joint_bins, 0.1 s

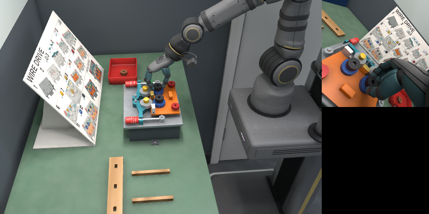R joints -8 -6 -14 130 6 20 -11, 447 -17 937, -1 0 -100, 100 0 -1, 21, tips 12 23 104, 20 57 105, 5 56 105. Torso joints 485. Base. Camera 507 832 1583, -6 -75 -66, -100 8 0

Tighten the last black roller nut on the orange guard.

134 129 141 127 98 137 177 21 128 128 128 128 128 128 128 128 128 128 128 128 128
